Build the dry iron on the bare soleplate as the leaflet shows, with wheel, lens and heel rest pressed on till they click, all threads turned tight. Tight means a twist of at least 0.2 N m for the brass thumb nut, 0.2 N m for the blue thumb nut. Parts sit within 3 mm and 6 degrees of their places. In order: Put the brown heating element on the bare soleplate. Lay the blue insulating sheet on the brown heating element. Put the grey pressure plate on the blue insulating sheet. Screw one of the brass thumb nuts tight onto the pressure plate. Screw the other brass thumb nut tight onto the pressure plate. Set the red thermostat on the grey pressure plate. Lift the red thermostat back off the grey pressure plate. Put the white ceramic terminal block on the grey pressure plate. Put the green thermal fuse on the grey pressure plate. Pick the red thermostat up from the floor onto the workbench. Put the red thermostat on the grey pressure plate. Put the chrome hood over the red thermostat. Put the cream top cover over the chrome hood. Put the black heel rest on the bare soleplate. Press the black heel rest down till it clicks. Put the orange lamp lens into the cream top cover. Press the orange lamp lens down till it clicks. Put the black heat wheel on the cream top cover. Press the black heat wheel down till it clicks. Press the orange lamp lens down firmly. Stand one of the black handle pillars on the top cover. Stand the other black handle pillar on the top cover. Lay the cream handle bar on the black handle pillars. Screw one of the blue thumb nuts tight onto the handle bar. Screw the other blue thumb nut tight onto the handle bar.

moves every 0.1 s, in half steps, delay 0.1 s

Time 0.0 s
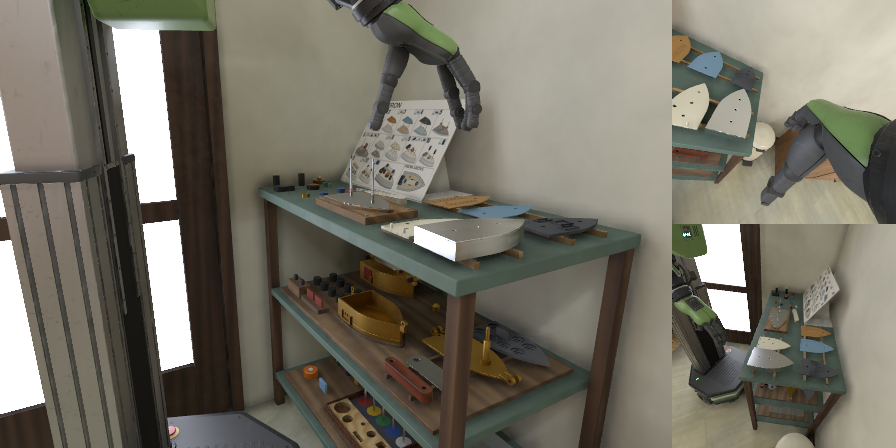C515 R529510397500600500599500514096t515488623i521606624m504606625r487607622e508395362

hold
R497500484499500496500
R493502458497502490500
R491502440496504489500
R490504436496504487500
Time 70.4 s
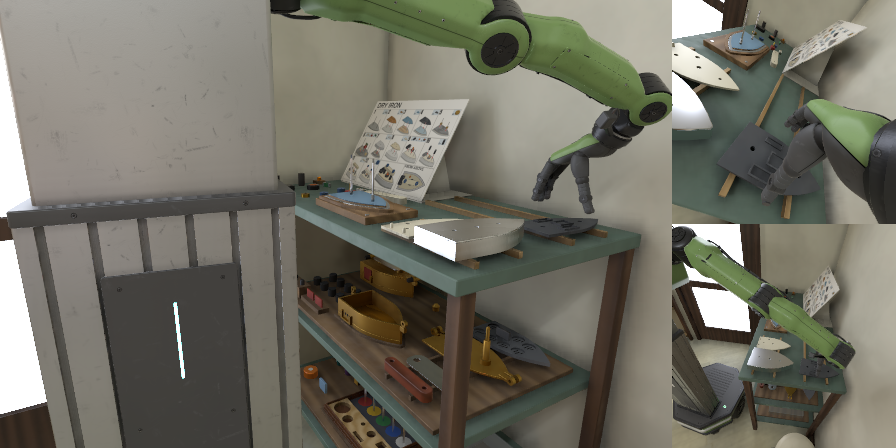C515 R612552461493600500459498591096t515488623i521605624m504606625r488606622e563481431

hold
hold
hold
hold
R500500500
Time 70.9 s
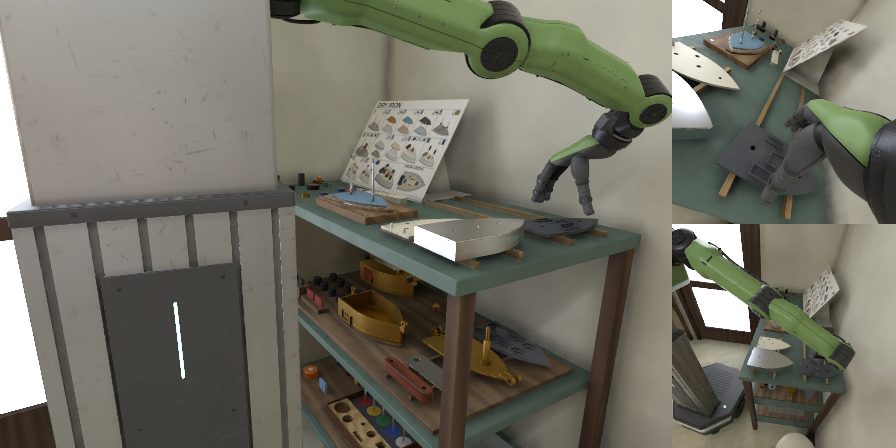C515 R612552461493600500459498591096t515488623i521605624m504606625r488606622e563481431

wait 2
R498512501
R495528504501502496500
R497534503
R496526501501502496500
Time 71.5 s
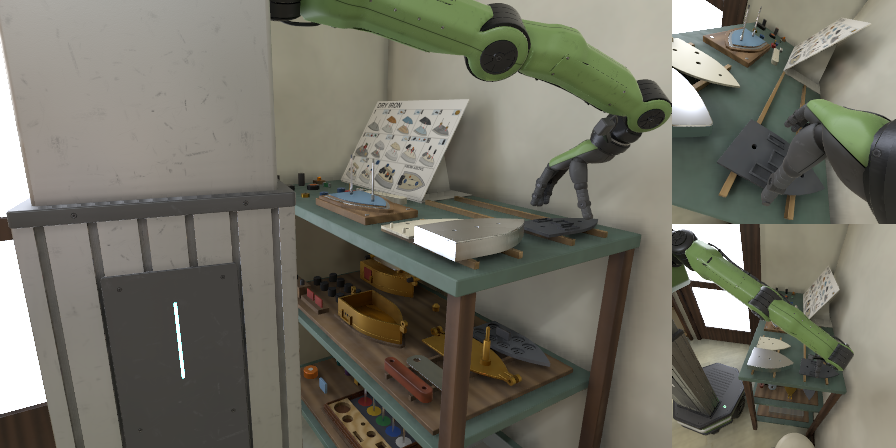C515 R612555462495600500460498592096t515488623i521605624m504606625r488606622e563482430

R499524498501502496500
R498522501501502496500
R497524499499502496500
R500520500499502496500
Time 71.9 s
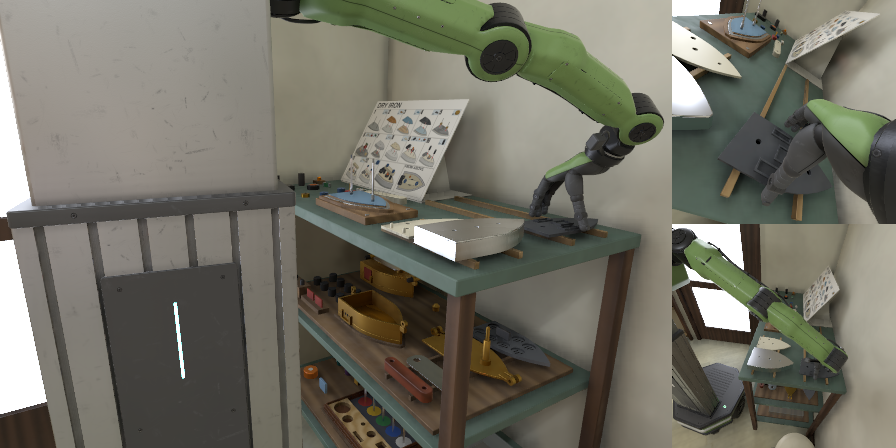C515 R612561462498600500462499592096t515488623i521605624m504606625r488606622e562483429

R500514500
R500510500501500497500
hold
hold
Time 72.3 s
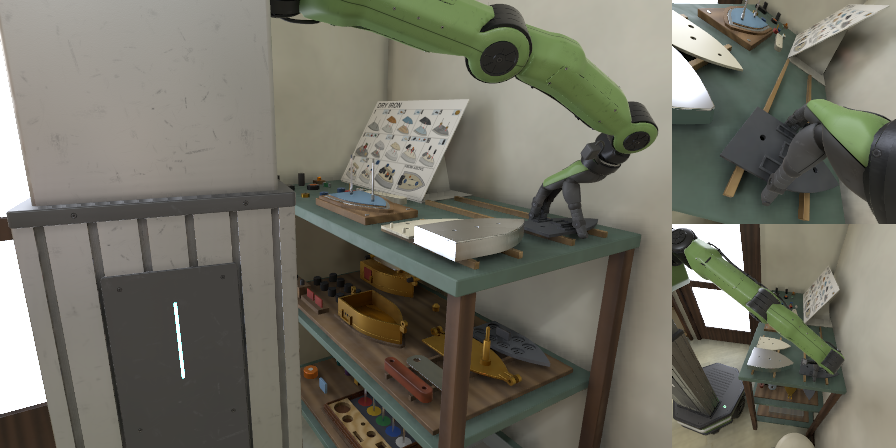C515 R612564462500600500462500593096t515488623i521605624m504606625r488606622e562483428

Rt500504502i500499501m500499500
Rt500508501i500490501m500495500r500496500
Rt500507501i500491501
Rt500501501i500497501m500495500r500496500
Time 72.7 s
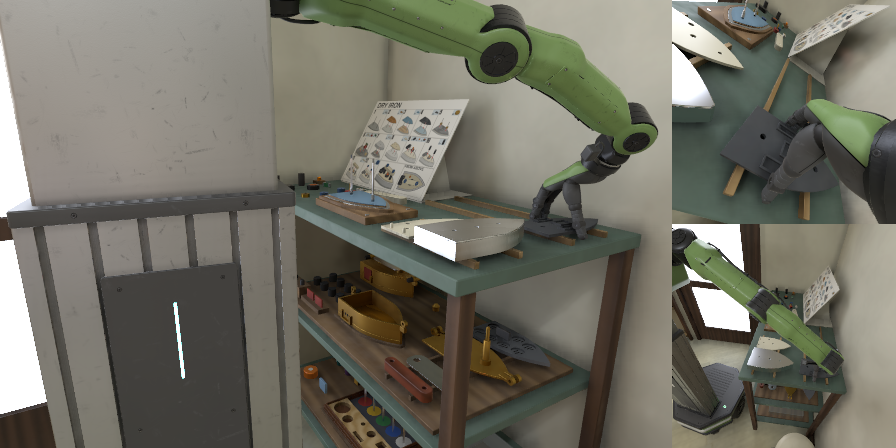C515 R612564462500600500462500593096t515490623i521603625m504604625r488605622e562483428

Ri500501501m500495500r500496500
Rm500495500r500496500
Rm500495500r500496500
Rt500506501i500495501m500499500r500495500
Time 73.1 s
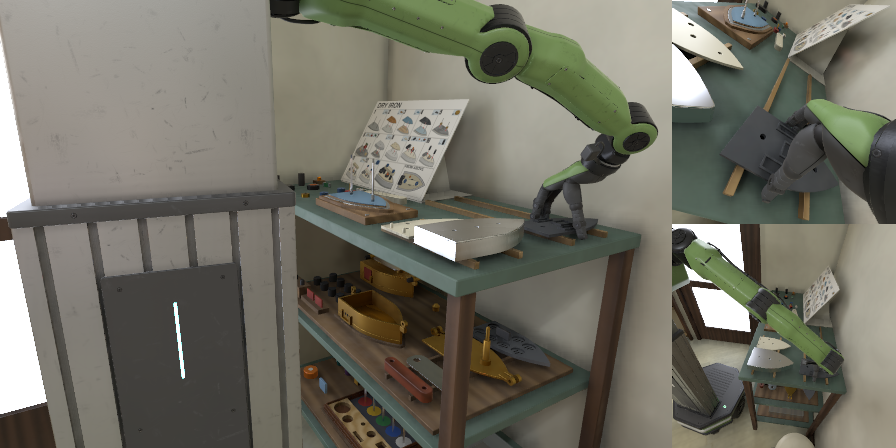C515 R612564462500600500462500593094t515491624i521602625m504598625r488598622e562483428

Rt500516503i500491502m500497500
Rt501525504i500486503m500495501
Rt501525503m500493500r500497500
Ri499485502m500492500r500496500
hold
